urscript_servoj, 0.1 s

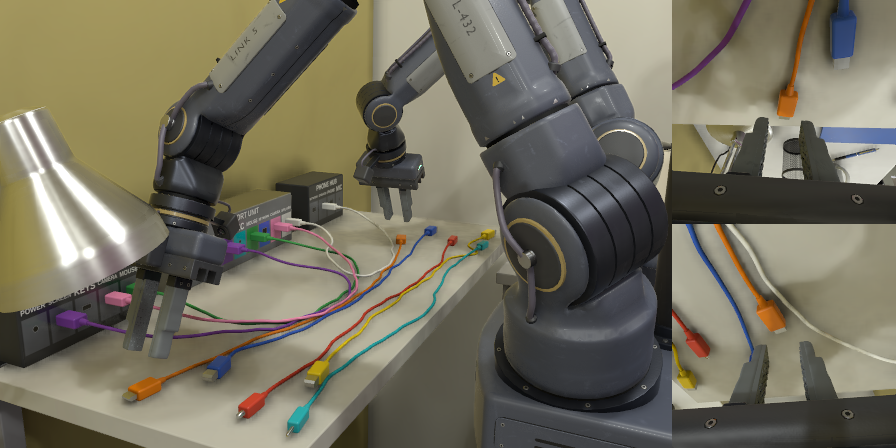R joints -2 29 -3 107 -54 58 125, 440 -324 55, -1 -42 -91, 100 -1 0, 27. L joints -32 38 -46 105 -28 42 100, 460 328 54, 4 42 -91, -100 9 0, 27. Torso joints 537. Base. Camera -4 818 345, 43 -87 -25, -89 -45 0
servoj([-0.0334, 0.5044, -0.0573, 1.8732, -0.9425, 1.0118, 2.1901]) # right
rq_move(192) # right
servoj([-0.5609, 0.6690, -0.7946, 1.8317, -0.4819, 0.7404, 1.7386]) # left
rq_move(192) # left
set_torso([0.537])
set_base([0.000, 0.000, 0.0000])

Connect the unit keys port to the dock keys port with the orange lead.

servoj([-0.0306, 0.5085, -0.0642, 1.8729, -0.9348, 1.0140, 2.2112]) # right
servoj([-0.5568, 0.6758, -0.8002, 1.8282, -0.4697, 0.7488, 1.7567]) # left
set_base([0.000, 0.000, -0.0003])
